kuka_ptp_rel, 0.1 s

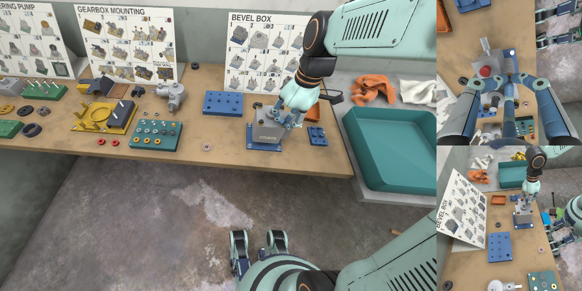R joints 0 1 107 0 61 -133, 396 -2 144, 0 0 -100, -68 74 0, 7, tips 0 -11 146, 10 6 146, -10 5 146. Torso joints 175. Camera 48 209 560, 53 0 -85, 0 -100 0

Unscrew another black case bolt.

PTP_REL {A1 -0.01, A2 -0.10, A3 0.13, A4 0.04, A5 -0.21, A6 -11.78}
GRIP(0.0)
